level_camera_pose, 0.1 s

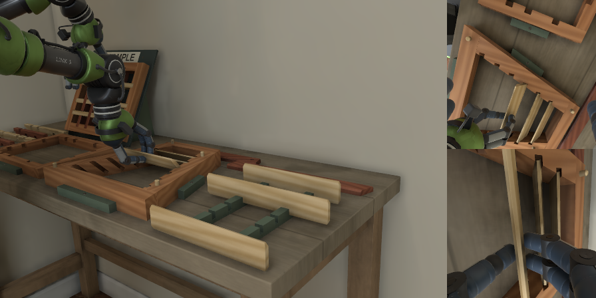R -211 289 1032, 40 74 54, 48 -67 57, 4, tips 0 -12 145, 12 9 147, -12 9 146. L -340 109 1122, 0 100 0, 43 0 90, 126, tips 0 75 145, 12 -74 147, -12 -74 147. Base. Camera 356, -1 27 96, 100 5 0
R447572508540574554548433557004t500500500i500500500m500500500 L415527531500600500543500590126t500500500i500500500m500500500 B500500500

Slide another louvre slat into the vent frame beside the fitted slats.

R449577511542574552548433557000t500514495i500487494m500487494
